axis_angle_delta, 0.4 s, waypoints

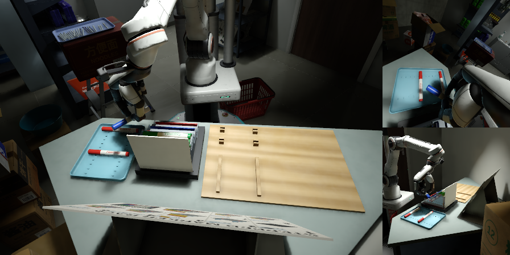R 562 -241 116, 17 3 -99, -73 -66 -14, 2, tips 24 49 155, 26 81 156, 9 64 91, -14 60 81, -31 58 74. Base. Camera 1128 -48 593, -73 -2 -69, 4 100 -7

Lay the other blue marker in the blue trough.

position: 1.7 9.5 -0.6; rotation: 0.18 -0.25 -0.95 41.7; gripper: 0.0; thumb: 0.1 0.3 -0.1; index: 0.1 -0.4 -0.2; middle: 0.0 -0.1 0.1; ring: 0.0 -0.1 0.0; little: 0.0 0.0 0.0
base: 0.0 0.0 0.0
